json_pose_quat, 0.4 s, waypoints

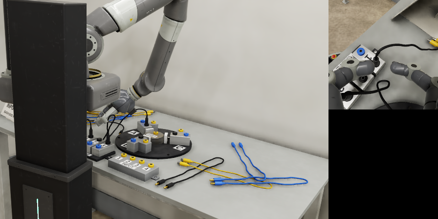R 311 102 115, -27 72 -64, 92 39 5, 25, tips 0 -26 158, 30 123 158, 0 22 160, -30 124 157. Base. Camera -954 -729 636, 88 38 -30, 41 -91 6
{"arm": {"position": [0.311, 0.102, 0.115], "rotation": [0.341, -0.491, -0.762, -0.250], "gripper": 0.025, "thumb": [0.000, -0.026, 0.158], "index": [0.030, 0.123, 0.158], "middle": [0.000, 0.022, 0.160], "ring": [-0.030, 0.124, 0.157]}, "base": [0.000, 0.000, 0.000]}

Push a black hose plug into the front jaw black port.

{"arm": {"position": [0.368, 0.162, 0.179], "rotation": [0.334, -0.489, -0.771, -0.233], "gripper": 0.022, "thumb": [0.000, -0.024, 0.158], "index": [0.030, 0.125, 0.156], "middle": [0.000, 0.022, 0.159], "ring": [-0.030, 0.124, 0.158]}}
